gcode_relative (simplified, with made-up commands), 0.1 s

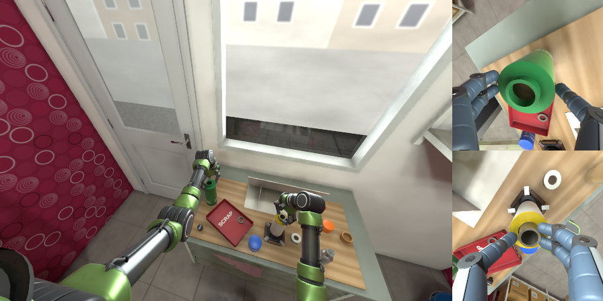R 519 -236 222, 0 0 -100, -83 -56 0, 29, tips 0 -24 145, 12 23 146, -12 23 146. L 701 150 189, -19 17 -97, 72 -65 -25, 80, tips 0 49 145, 12 -49 147, -12 -49 147. Base. Camera 119 6 982, 75 6 -66, 8 -100 0

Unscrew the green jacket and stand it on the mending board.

T1 G91 G1 X0.0 Y0.0 Z0.0 A0.0 B0.0 C0.0 S24.3
T1 M100 (index) 0.0 1.4 0.2
T1 M100 (middle) 0.0 1.0 0.1
T2 G91 G1 X-0.1 Y0.2 Z16.8 A0.0 B0.0 C0.0 S94.1
T2 M100 (thumb) 0.0 -2.3 1.1
T2 M100 (index) 0.0 1.2 0.2
T2 M100 (middle) 0.0 2.2 0.2
